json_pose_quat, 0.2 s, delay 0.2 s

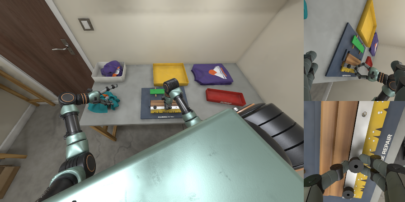R 421 -293 872, 0 0 -100, -99 17 0, 15, tips 0 -16 144, 12 16 146, -12 17 146. L 577 38 1008, 17 -85 -50, 10 -49 86, 126, tips 0 75 145, 12 -74 147, -12 -74 147. Base. Camera 117 -30 1554, 48 -23 -85, -42 -91 0
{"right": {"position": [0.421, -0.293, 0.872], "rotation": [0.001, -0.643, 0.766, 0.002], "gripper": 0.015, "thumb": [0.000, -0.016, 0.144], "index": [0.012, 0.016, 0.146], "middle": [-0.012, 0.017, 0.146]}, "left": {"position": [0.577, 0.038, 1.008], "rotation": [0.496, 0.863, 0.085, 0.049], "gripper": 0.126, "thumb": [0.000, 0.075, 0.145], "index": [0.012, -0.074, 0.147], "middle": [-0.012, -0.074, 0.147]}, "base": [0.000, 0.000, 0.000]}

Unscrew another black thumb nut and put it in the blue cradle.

{"right": {"position": [0.387, -0.317, 0.883], "rotation": [0.001, -0.419, 0.908, 0.002], "gripper": 0.000, "thumb": [0.000, 0.003, 0.135], "index": [0.012, -0.001, 0.139], "middle": [-0.012, 0.002, 0.140]}, "left": {"position": [0.577, 0.038, 1.009], "rotation": [0.496, 0.863, 0.084, 0.050]}}
